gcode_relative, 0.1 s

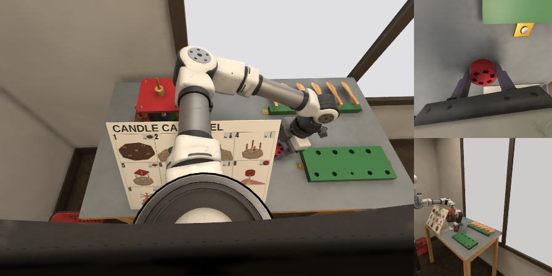R 550 -261 17, -6 30 -95, -98 -21 -1, 53. Base. Head -2 60. Camera 237 -2 657, 50 -2 -87, -3 -100 0

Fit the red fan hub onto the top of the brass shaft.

G91 G1 X0.4 Y1.5 Z4.7 A0.0 B0.0 C0.0 S43.5
